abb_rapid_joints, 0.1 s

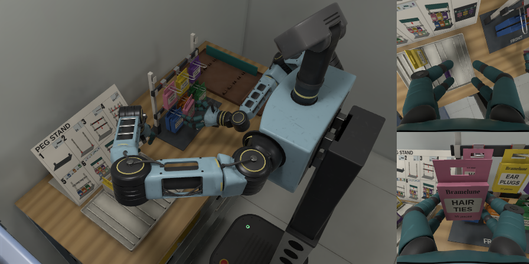R joints 48 41 -104 112 138 71 19, 487 -83 984, 96 18 -22, 19 -98 1, 65, tips 19 -40 131, 19 41 131, -19 41 131, -19 -40 131. L joints 96 48 -113 99 -88 55 -58, 522 169 1028, 18 -22 -96, -32 -93 16, 33, tips 19 25 131, 19 -24 131, -19 -25 131, -19 25 131. Torso joints 836. Base. Camera -84 669 2015, 36 -52 -77, -82 -58 0
T_ROB_R: MoveAbsJ [47.9,40.8,-104.2,111.7,137.8,71.1,18.8], vmax, fine, tool0;
T_ROB_R: g_MoveTo 64.6;
T_ROB_R: Set_thumb [18.5,-40.2,131.1];
T_ROB_R: Set_index [18.6,40.6,130.8];
T_ROB_R: Set_middle [-18.6,40.8,131.3];
T_ROB_R: Set_ring [-18.6,-40.2,131.3];
T_ROB_L: MoveAbsJ [96.2,47.6,-112.6,98.7,-87.9,55.0,-58.3], vmax, fine, tool0;
T_ROB_L: g_MoveTo 32.5;
T_ROB_L: Set_thumb [18.6,24.5,130.7];
T_ROB_L: Set_index [18.6,-24.2,130.8];
T_ROB_L: Set_middle [-18.6,-24.8,131.4];
T_ROB_L: Set_ring [-18.6,24.7,131.4];
Set_torso [835.7];
Set_base [0.0,0.0,0.0];

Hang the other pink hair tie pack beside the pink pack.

T_ROB_R: MoveAbsJ [47.6,39.8,-100.4,111.1,141.5,76.5,17.5], vmax, fine, tool0;
T_ROB_R: g_MoveTo 50.2;
T_ROB_R: Set_thumb [18.5,-33.7,131.0];
T_ROB_R: Set_index [18.6,31.0,130.1];
T_ROB_R: Set_middle [-18.6,31.0,131.1];
T_ROB_R: Set_ring [-18.6,-30.5,130.9];
T_ROB_L: MoveAbsJ [92.4,49.0,-114.8,89.8,-90.2,53.3,-58.0], vmax, fine, tool0;
T_ROB_L: g_MoveTo 33.1;
T_ROB_L: Set_thumb [18.6,24.9,130.7];
T_ROB_L: Set_index [18.6,-24.3,130.7];
T_ROB_L: Set_middle [-18.6,-24.9,131.3];
T_ROB_L: Set_ring [-18.6,25.2,131.3];
